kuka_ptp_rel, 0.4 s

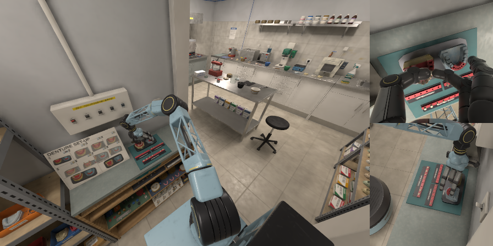R joints 20 69 49 77 114 -65 -31, 868 45 61, 4 -20 -98, -25 -95 19, 2, tips 0 -14 158, 30 95 176, 0 12 160, -30 95 176. Torso joints 633. Camera 10 155 915, 63 -44 -64, -57 -82 0

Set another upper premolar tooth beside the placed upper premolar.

PTP_REL {A1 0.28, A2 -0.22, A3 0.00, A4 0.58, A5 -0.07, A6 0.20, A7 0.20}
GRIP(0.0)
